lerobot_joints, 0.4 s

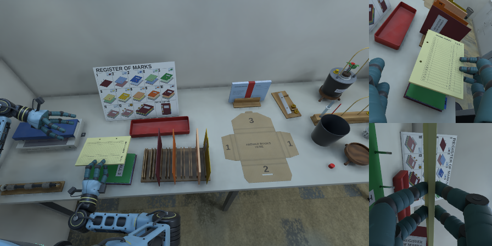R joints 29 28 -92 115 -59 -87 89, 430 -28 149, 100 4 -5, 4 8 100, 1, tips 19 -8 130, 19 9 130, -19 8 131, -19 -8 130. L joints 42 21 -12 75 -94 97 -127, 553 118 240, -1 -87 -49, -87 -24 43, 112, tips 19 66 131, 19 -66 131, -19 -66 131, -19 66 131. Torso joints 740. Base. Camera 106 -427 909, 58 6 -81, 6 -100 -3
{"right_j1.pos": 29.0, "right_j2.pos": 28.1, "right_j3.pos": -91.8, "right_j4.pos": 114.8, "right_j5.pos": -59.4, "right_j6.pos": -87.1, "right_j7.pos": 89.4, "right_grip.pos": 1, "right_thumb_x.pos": 18.5, "right_thumb_y.pos": -7.9, "right_thumb_z.pos": 129.8, "right_index_x.pos": 18.6, "right_index_y.pos": 8.9, "right_index_z.pos": 130.5, "right_middle_x.pos": -18.6, "right_middle_y.pos": 8.4, "right_middle_z.pos": 131.2, "right_ring_x.pos": -18.6, "right_ring_y.pos": -8.4, "right_ring_z.pos": 130.0, "left_j1.pos": 41.6, "left_j2.pos": 20.5, "left_j3.pos": -11.8, "left_j4.pos": 75.0, "left_j5.pos": -93.9, "left_j6.pos": 96.8, "left_j7.pos": -127.4, "left_grip.pos": 100, "left_thumb_x.pos": 18.5, "left_thumb_y.pos": 66.1, "left_thumb_z.pos": 131.0, "left_index_x.pos": 18.6, "left_index_y.pos": -66.1, "left_index_z.pos": 131.0, "left_middle_x.pos": -18.6, "left_middle_y.pos": -66.1, "left_middle_z.pos": 131.0, "left_ring_x.pos": -18.6, "left_ring_y.pos": 66.1, "left_ring_z.pos": 131.0, "t1.pos": 740.2, "forward.pos": 0.0, "left.pos": 0.0, "turn_left.pos": 0.0}

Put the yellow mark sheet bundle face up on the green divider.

{"right_j1.pos": 23.4, "right_j2.pos": 22.6, "right_j3.pos": -95.3, "right_j4.pos": 101.5, "right_j5.pos": -68.0, "right_j6.pos": -89.8, "right_j7.pos": 102.0, "right_grip.pos": 0, "right_thumb_x.pos": 18.5, "right_thumb_y.pos": 20.5, "right_thumb_z.pos": 110.4, "right_index_x.pos": 18.6, "right_index_y.pos": -32.2, "right_index_z.pos": 93.5, "right_middle_x.pos": -18.6, "right_middle_y.pos": -35.0, "right_middle_z.pos": 92.5, "right_ring_x.pos": -18.6, "right_ring_y.pos": 32.2, "right_ring_z.pos": 95.0, "left_j1.pos": 41.6, "left_j2.pos": 20.5, "left_j3.pos": -11.8, "left_j4.pos": 74.9, "left_j5.pos": -93.9, "left_j6.pos": 96.8, "left_j7.pos": -127.5, "left_grip.pos": 100, "left_thumb_x.pos": 18.5, "left_thumb_y.pos": 66.1, "left_thumb_z.pos": 131.0, "left_index_x.pos": 18.6, "left_index_y.pos": -66.1, "left_index_z.pos": 131.0, "left_middle_x.pos": -18.6, "left_middle_y.pos": -66.1, "left_middle_z.pos": 131.0, "left_ring_x.pos": -18.6, "left_ring_y.pos": 66.1, "left_ring_z.pos": 131.0, "t1.pos": 739.9, "forward.pos": 0.1, "left.pos": -0.2, "turn_left.pos": 0.0}
